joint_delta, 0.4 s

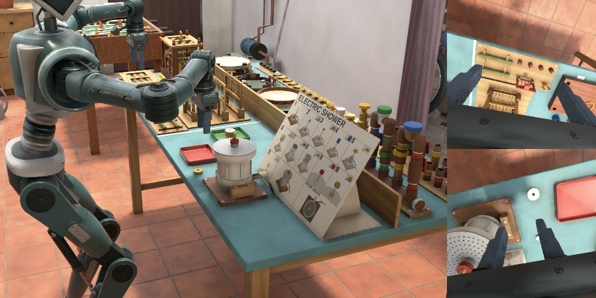R joints 87 60 -82 112 -89 96 -126, 422 -261 177, 0 1 -100, 3 100 1, 42. L joints 110 71 -92 122 -75 101 -128, 360 294 253, 0 0 -100, 0 100 0, 110. Torso joints 384. Base. Camera -124 -1718 791, 35 84 -41, 92 -39 0

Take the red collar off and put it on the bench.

R548534512361517553331500 L498501499501498498500500 T502 B500500500
